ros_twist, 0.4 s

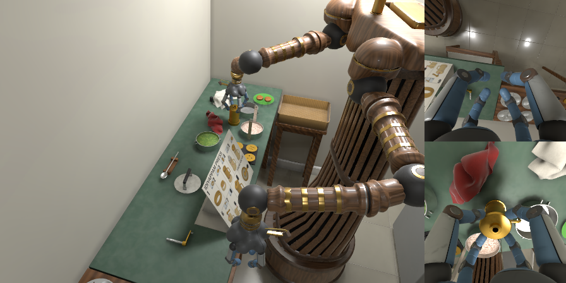R 534 -406 125, 0 0 -100, -93 -36 0, 68, tips 0 -43 178, 44 -1 178, 1 45 178, -44 1 177. L 497 721 304, 0 0 -100, -64 77 0, 40, tips 0 30 179, 29 0 179, 0 -30 179, -29 0 179. Base. Camera 575 1267 1246, 5 -76 -65, -100 -7 1

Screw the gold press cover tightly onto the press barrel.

right_twist: {linear: {x: -0.002, y: -0.001, z: -0.012}, angular: {x: 0.00, y: -0.01, z: -1.90}}
right_gripper: {position: 0.053}
right_thumb: {thumb_x: 0.000, thumb_y: 0.000, thumb_z: 0.000}
right_index: {index_x: 0.000, index_y: 0.000, index_z: 0.000}
right_middle: {middle_x: 0.000, middle_y: 0.000, middle_z: 0.000}
right_ring: {ring_x: 0.000, ring_y: 0.000, ring_z: 0.000}
left_twist: {linear: {x: 0.000, y: 0.000, z: 0.000}, angular: {x: 0.00, y: 0.00, z: 0.00}}
left_gripper: {position: 0.040}
left_thumb: {thumb_x: 0.000, thumb_y: 0.000, thumb_z: 0.000}
left_index: {index_x: 0.000, index_y: 0.000, index_z: 0.000}
left_middle: {middle_x: 0.000, middle_y: 0.000, middle_z: 0.000}
left_ring: {ring_x: 0.000, ring_y: 0.000, ring_z: 0.000}
cmd_vel: {linear: {x: 0.000, y: 0.000}, angular: {z: 0.000}}
